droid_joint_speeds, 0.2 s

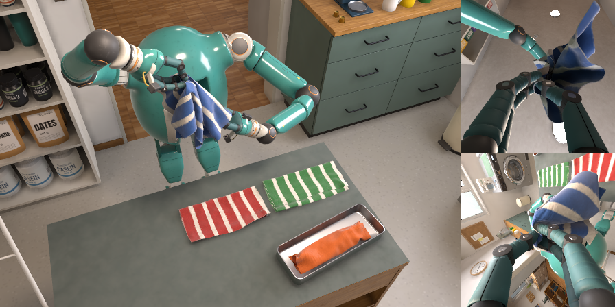R joints 130 50 -71 42 -29 107 -37, 443 -79 1440, -16 72 -68, -10 -70 -71, 0, tips 0 -6 146, 12 6 148, -12 6 147. L joints 51 51 -45 114 29 39 -40, 390 13 1239, -3 -78 63, 100 -2 3, 0, tips 0 3 146, 12 -2 147, -12 -5 147. Torso joints 484. Base. Camera 1264 -240 2101, -62 22 -76, 34 94 -1

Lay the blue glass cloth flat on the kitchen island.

[-0.11, 0.27, 0.00, 0.44, -0.03, -0.22, 0.13, 1.00, 0.000, 0.000, 0.000, 0.000, 0.000, 0.000, 0.000, 0.000, 0.000, 0.39, 0.60, -0.15, 0.08, -0.12, -0.13, 0.49, 1.00, 0.000, 0.000, 0.000, 0.000, 0.000, 0.000, 0.000, 0.000, 0.000, 0.000, 0.000, 0.000, 0.00]
